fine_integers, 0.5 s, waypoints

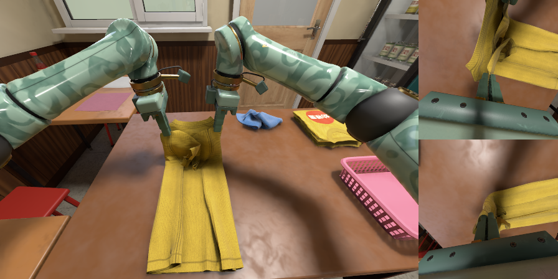R 630 -69 129, 1 14 -99, -100 -1 -1, 2. L 630 78 126, 2 -13 -99, -100 -1 -2, 4. Base. Head -6 40. Camera 265 -8 391, 76 -8 -64, -10 -99 0
62969,-6864,12913,-21540,21384,1417,228,63034,7754,12589,21692,-21502,1619,428,0,0,0,-1001,6987

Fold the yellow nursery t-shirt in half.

57994,-6364,15913,-21538,21421,1483,0,58059,8254,15589,21642,-21554,1724,639,47,11,-2,-1014,6986
